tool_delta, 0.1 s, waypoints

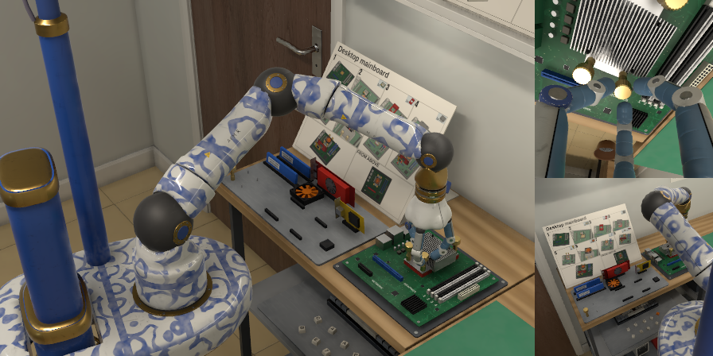R 284 1136 1331, 0 100 0, 49 0 -87, 24, tips 0 -19 146, 16 11 147, -18 11 147. Base. Camera 1212, -2 57 82, 100 4 0

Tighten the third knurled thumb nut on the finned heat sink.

R500500500500499402499t500501500i500500500m500500500 B500500500
